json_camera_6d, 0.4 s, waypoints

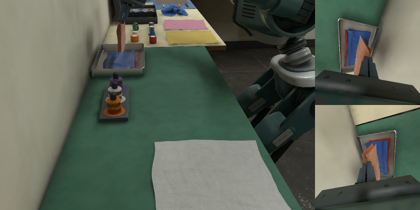R -135 -402 1373, -37 90 23, 92 33 21, 2. L -129 -312 1190, -39 74 54, -92 -32 -21, 2. Base. Camera 449, -1 -89 -45
{"right": {"position": [-0.135, -0.402, 1.373], "rotation": [-0.116, -0.294, 0.949, 0.921, 0.326, 0.214], "gripper": 0.002}, "left": {"position": [-0.129, -0.312, 1.190], "rotation": [-0.020, 0.583, -0.812, -0.922, -0.325, -0.211], "gripper": 0.002}, "base": [0.000, 0.000, 0.000]}

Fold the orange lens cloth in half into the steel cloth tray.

{"right": {"position": [-0.183, -0.391, 1.366], "rotation": [-0.124, -0.299, 0.946, 0.901, 0.367, 0.234], "gripper": 0.000}, "left": {"position": [-0.176, -0.299, 1.183], "rotation": [-0.029, 0.579, -0.815, -0.901, -0.368, -0.230], "gripper": 0.000}, "base": [0.000, 0.000, 0.000]}
